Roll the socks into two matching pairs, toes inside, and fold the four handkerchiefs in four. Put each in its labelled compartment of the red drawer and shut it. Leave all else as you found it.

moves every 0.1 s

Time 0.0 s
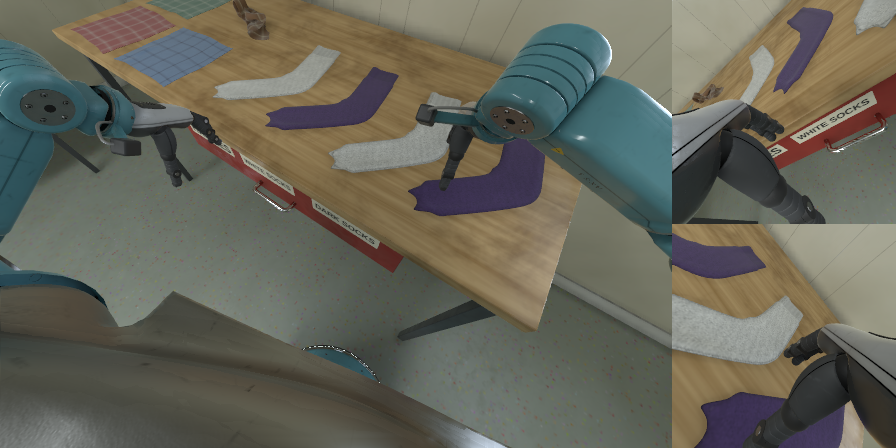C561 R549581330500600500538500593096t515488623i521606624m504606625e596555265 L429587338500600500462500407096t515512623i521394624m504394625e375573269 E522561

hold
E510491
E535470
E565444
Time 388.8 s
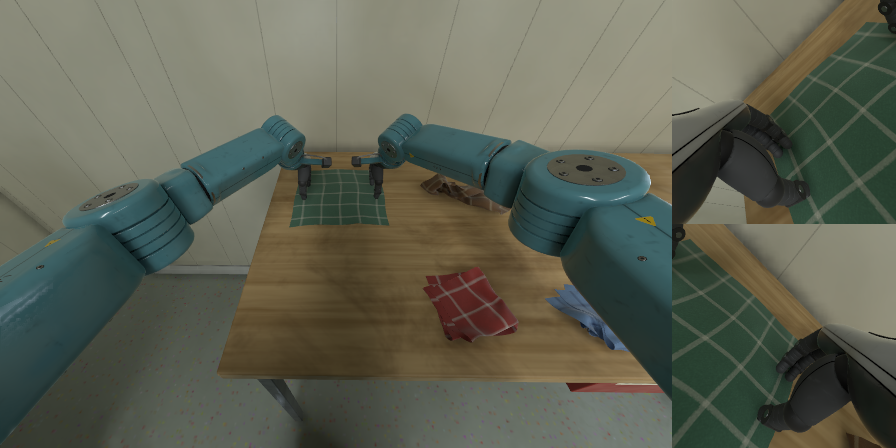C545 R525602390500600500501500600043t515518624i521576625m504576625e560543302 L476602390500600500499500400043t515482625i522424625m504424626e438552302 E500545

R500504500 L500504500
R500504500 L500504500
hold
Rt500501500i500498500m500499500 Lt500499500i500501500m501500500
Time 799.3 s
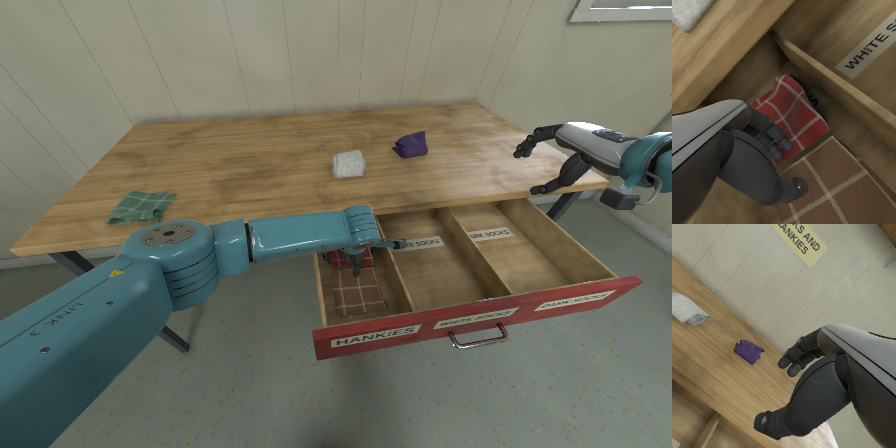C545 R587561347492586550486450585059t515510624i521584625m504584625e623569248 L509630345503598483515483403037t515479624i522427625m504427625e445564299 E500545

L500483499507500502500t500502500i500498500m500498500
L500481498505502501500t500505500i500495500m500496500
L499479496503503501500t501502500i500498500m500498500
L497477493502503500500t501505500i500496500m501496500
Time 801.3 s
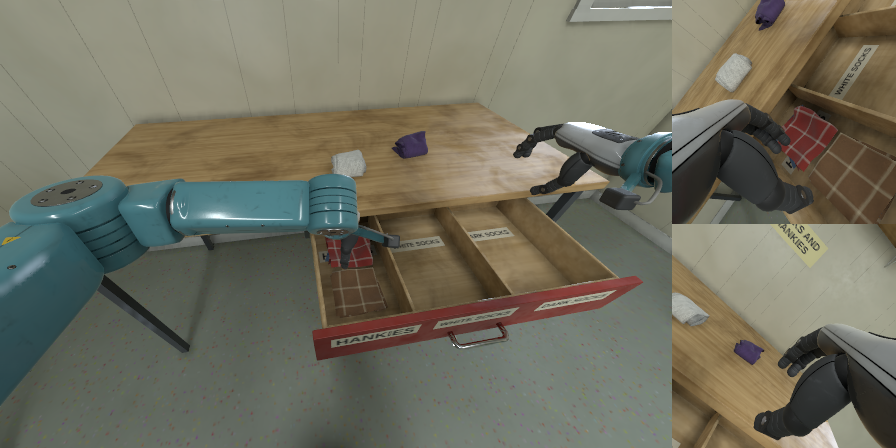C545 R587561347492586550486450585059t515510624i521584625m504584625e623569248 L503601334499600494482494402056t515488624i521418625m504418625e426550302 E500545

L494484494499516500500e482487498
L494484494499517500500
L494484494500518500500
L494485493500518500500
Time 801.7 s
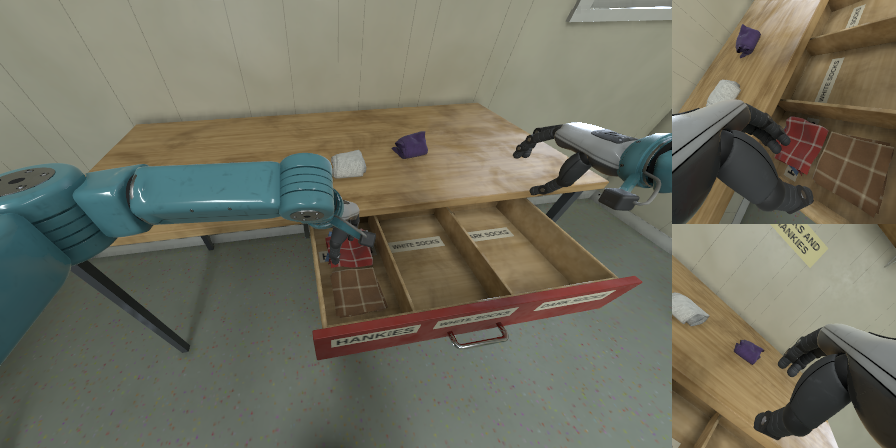C545 R587561348492586550486450585059t515510624i521584625m504584625e623569248 L500594331497600494458494410056t515488624i521418625m504418625e419545301 E500545

L494485494499518500500
L495486493499519500500
L495486493500519500500
L494486494500519500500
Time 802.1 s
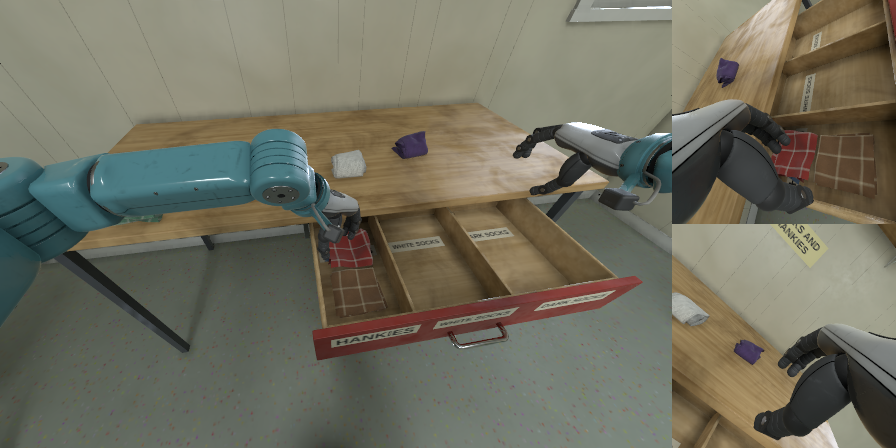C545 R587561348492586550486450585059t515510624i521584625m504584625e623569248 L498588328495600495434493425056t515488624i521418625m504418625e412543299 E500545

L494487494499519501500
L495487494499519501500
L495488494500519500500
L495489494500519500500e492494497
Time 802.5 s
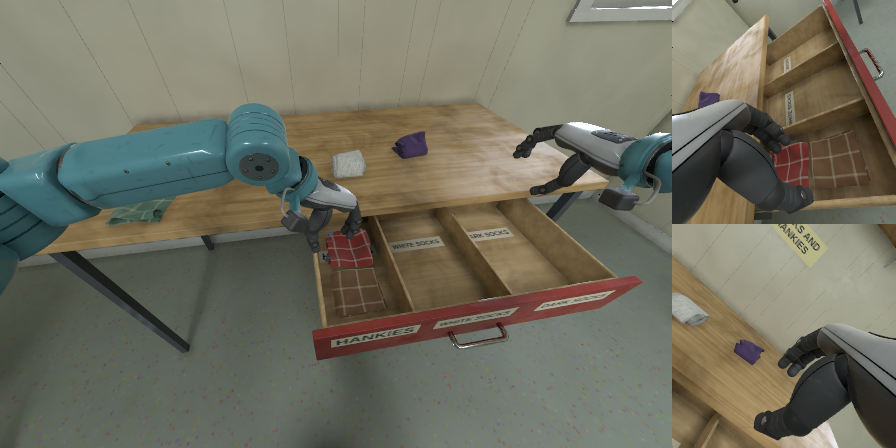C545 R587561348492586550486450585059t515510624i521584625m504584625e623569248 L495583325493600496416492446056t515488624i521418625m504418625e408541298 E500545

L495490494499518500500
L496490495499517500500
L496492495500516500500
L496493495500516500500
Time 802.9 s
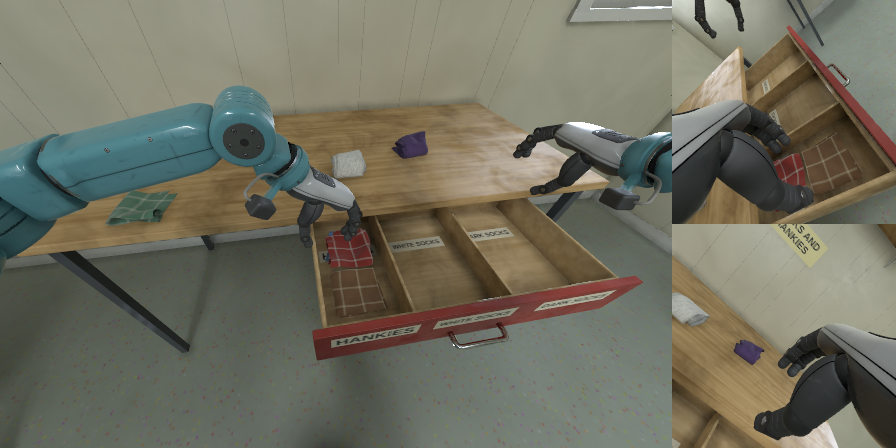C545 R587561347492586550486450585059t515510624i521584625m504584625e623569248 L493579323492600498405492469056t515488624i521418625m504418625e406539297 E500545

L496494496500515501500
L497494496500514501500
L497495496499512500500
L498496497499510500500
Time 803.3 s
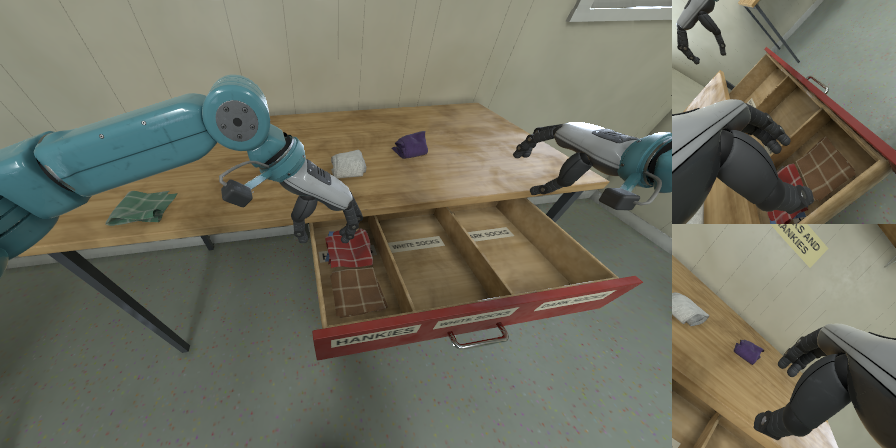C545 R587561347492586550486450585059t515510624i521584625m504584625e623569248 L492576321492600499401492488056t515488624i521418625m504418625e406540297 E500545

L499498498500506500500
hold
hold
hold
B501503500
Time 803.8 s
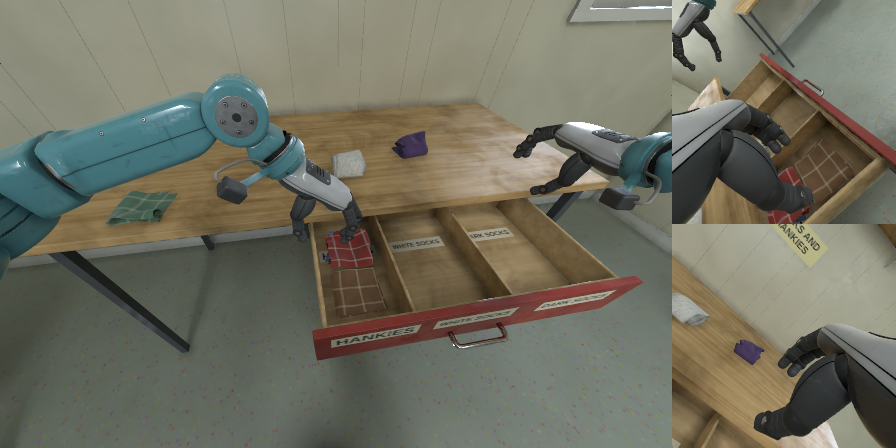C545 R587561347492586550486450585059t515510624i521584625m504584625e623569248 L492576321492600500401492492056t515488624i521418625m504418625e406540297 E500545

B503510501
B507521503
B510532504
B513541505
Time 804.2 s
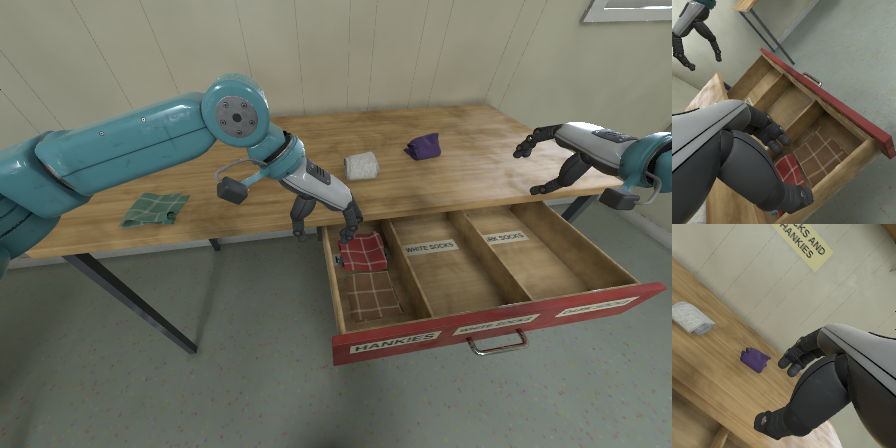C545 R587561348492586550486450585059t515510624i521584625m504584625e625569247 L492576321491600500401491492056t515488624i521418625m504418625e409540297 E500545

B515548506
L499500500 B517554507
B518558508
B519560508
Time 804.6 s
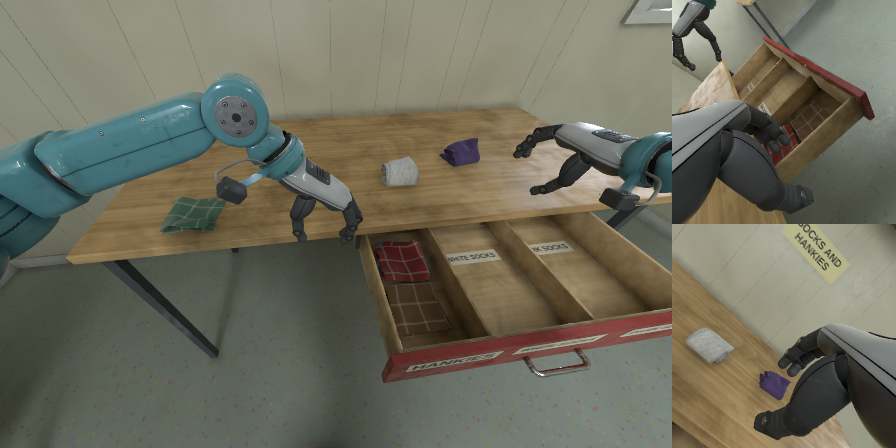C545 R587561347492586550486450585059t515510624i521584625m504584625e626569246 L492576321492600500401492492056t515488624i521418625m504418625e410540296 E500545

B519560508
B519559508
B518556507
B516550506
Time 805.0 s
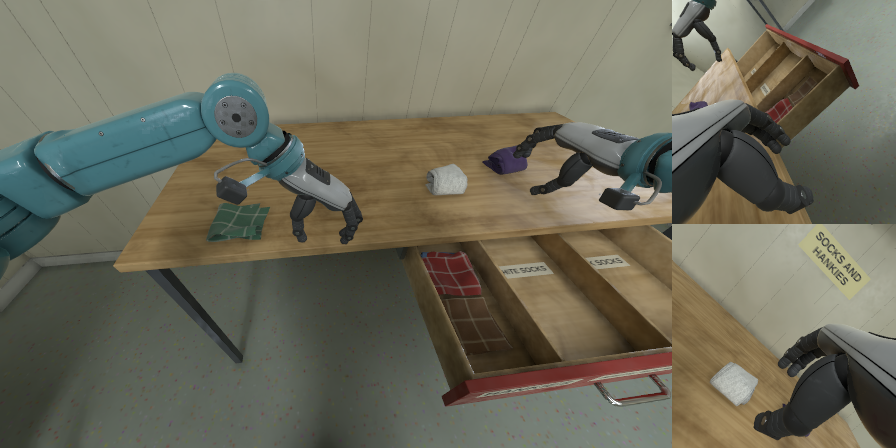C545 R587561347492587550486450585059t515510624i521584625m504584625e626569246 L492576321492600499401492492056t515488624i521418625m504418625e410540296 E500545

B513543505
B510534505
B508525504
B505514502
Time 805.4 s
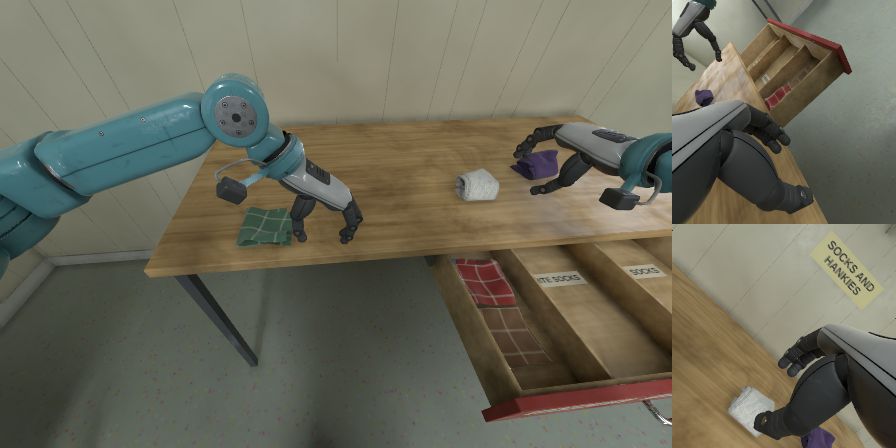C545 R587561347492587550486450585059t515510624i521584625m504584625e624569247 L492576321492600499401492492056t515488624i521418625m504418625e408540297 E500545

B503506500
B506505501
B513512503
B522521506
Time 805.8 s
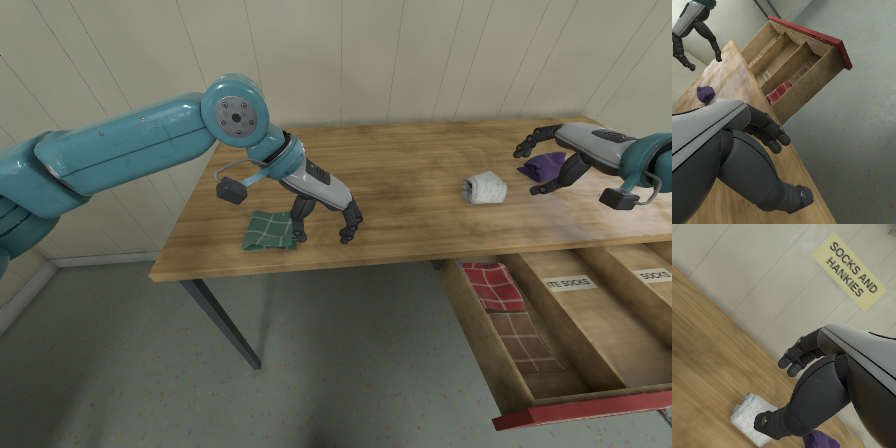C545 R587561348492586550486450585059t515510624i521584625m504584625e624569247 L492576321491600500401491492056t515488624i521418625m504418625e407540296 E500545

B531529508
B537535509
B541539509
B544542510
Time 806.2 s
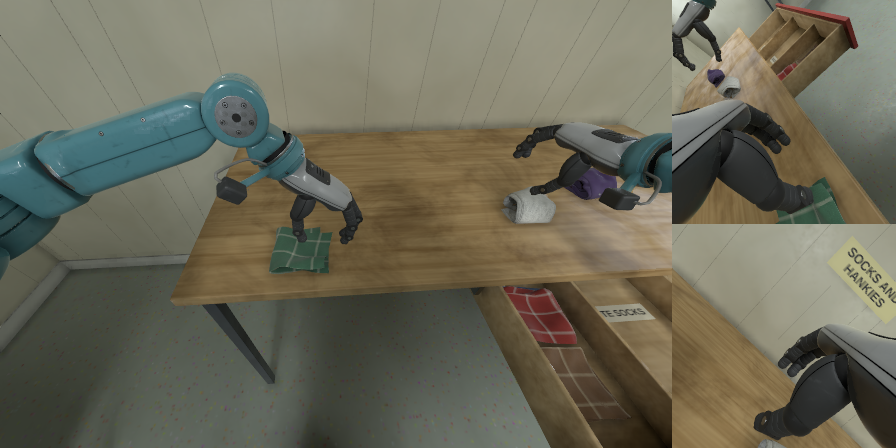C545 R587561348492586550486450585059t515510624i521584625m504584625e625569245 L492576321492600500401492492056t515488624i521418625m504418625e409540295 E500545

B546543511
B545543511
B543541510
B539537509
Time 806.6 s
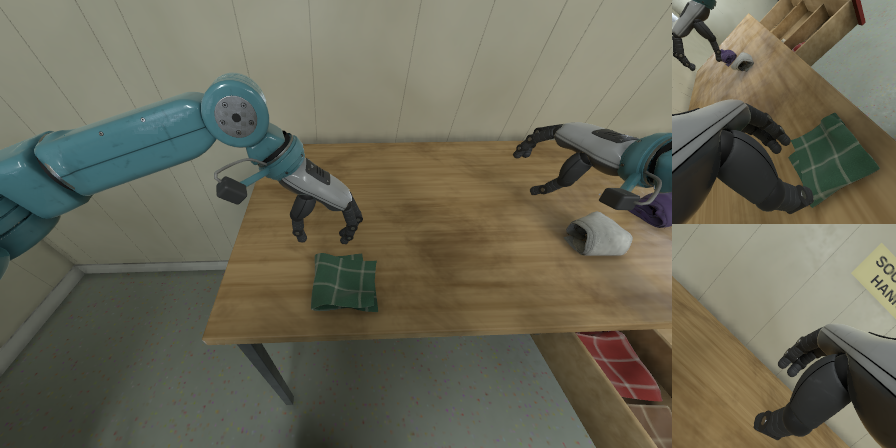C545 R587561347492587550486450585059t515510624i521584625m504584625e625569245 L492576321492600499401492492056t515488624i521418625m504418625e409540295 E500545

B534532508
B528526506
B520519505
B511511503
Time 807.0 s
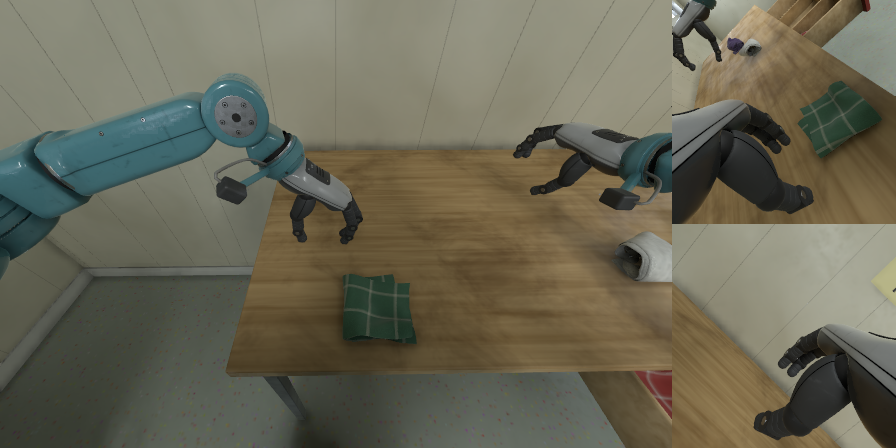C545 R587561347492587549486450585059t515510624i521584625m504584625e624569247 L492576321492600499401492492056t515488624i521418625m504418625e407540296 E500545

hold
hold
hold
hold
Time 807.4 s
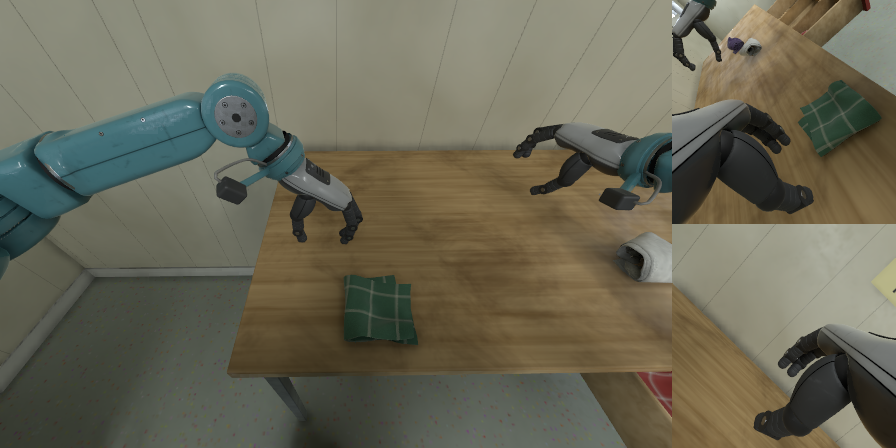C545 R587561348492586550486450585059t515510624i521584625m504584625e623569248 L492576321492600500401492492056t515488624i521418625m504418625e406540297 E500545

hold
hold
L512500498501503499500t500499500i500501500m500501500
L523501497501506498500t500495500i500503500
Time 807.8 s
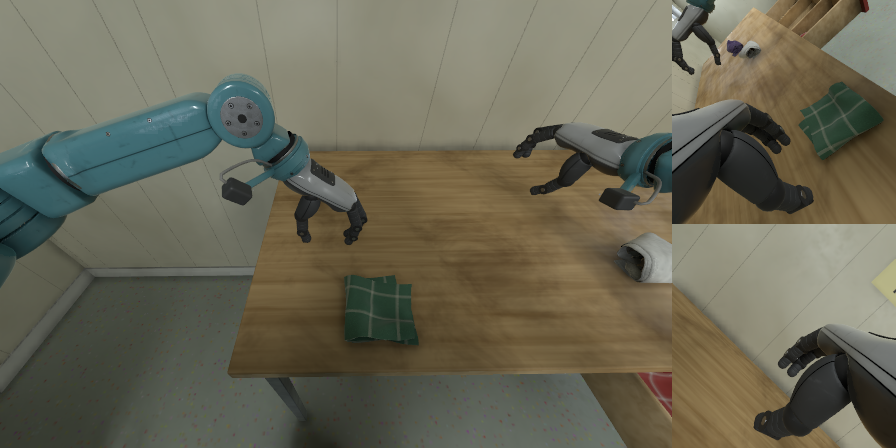C545 R587561347492586550486450585059t515510624i521584625m504584625e623569248 L495576321493600500400493495055t515488624i521418625m504418625e408540298 E500545

L530502497501508498500t501485498i499509499m500505499
L532503496502509498500t500496500i500504500m500505500
L533505496502510498500t500495500i500504500
L533506496502510497500t500490498i500508499m500505499
